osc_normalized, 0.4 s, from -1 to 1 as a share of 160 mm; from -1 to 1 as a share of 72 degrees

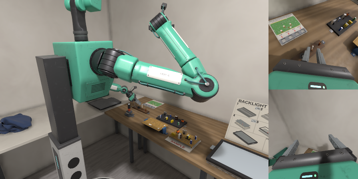R 476 -219 746, 83 55 -7, 55 -84 0, 110. L 659 173 83, 50 -51 -70, -71 -70 0, 23. Base. Camera -336 -841 690, 64 70 -31, 73 -68 -3

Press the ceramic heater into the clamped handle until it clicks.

[0.000, 0.000, 0.000, 0.000, 0.000, 0.000, -1.00, 0.019, -0.008, -0.025, 0.000, 0.000, 0.000, 0.58, 0.000, 0.000, 0.000]
